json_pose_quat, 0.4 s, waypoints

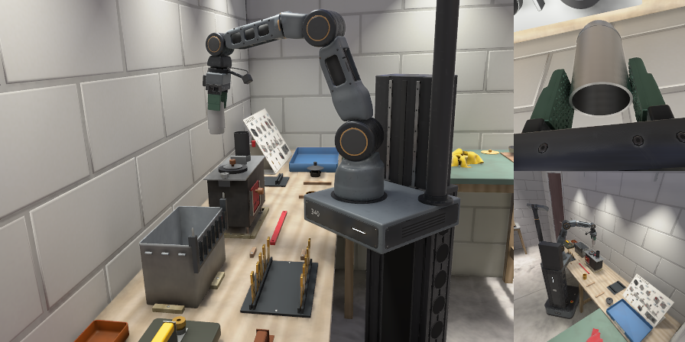R 287 -403 433, 9 -9 -99, 71 70 0, 54. Base. Camera 953 880 594, -51 -82 -26, -84 54 -4
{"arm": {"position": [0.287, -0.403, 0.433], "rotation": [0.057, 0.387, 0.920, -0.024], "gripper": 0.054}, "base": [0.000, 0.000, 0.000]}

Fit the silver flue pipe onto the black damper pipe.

{"arm": {"position": [0.156, -0.483, 0.440], "rotation": [0.057, 0.383, 0.922, -0.023], "gripper": 0.041}}
